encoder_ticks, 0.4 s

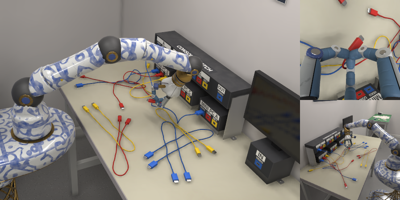R joints 21 54 8 57 14 95 -81, 564 -66 79, -31 44 -84, 47 84 27, 0, tips 0 -9 133, 5 3 130, -7 6 133. Torso joints 499. Base. Camera -122 -1173 909, 43 73 -53, 88 -47 7
2285,2659,2143,2696,2206,3128,1128,0,0,-9,133,5,3,130,-7,6,133,499,0,0,2048

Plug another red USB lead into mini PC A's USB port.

2373,2576,2109,2857,2358,2943,1333,0,0,2,125,-6,-3,122,7,-4,121,499,0,0,2048
